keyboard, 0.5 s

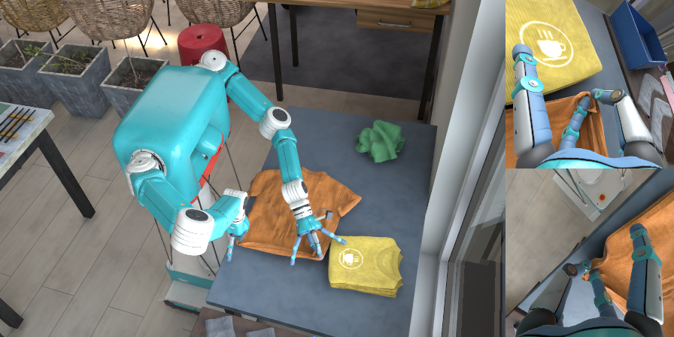R -208 1339 898, -9 100 4, 94 10 -32, 0, tips 0 -5 125, 75 0 122, 0 6 128, -85 0 117. L 55 1313 798, 28 56 -78, 20 -83 -52, 3, tips 0 11 123, 92 0 113, 0 -5 123, -88 0 115. Base. Camera 1369, -9 74 67, 99 12 0

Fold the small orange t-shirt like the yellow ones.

R> a3 f5 s9 j1 L> a10 f5 s5 z28 thumb 0 0 -1 index 0 0 -1 middle 0 0 -1 ring -5 0 -3
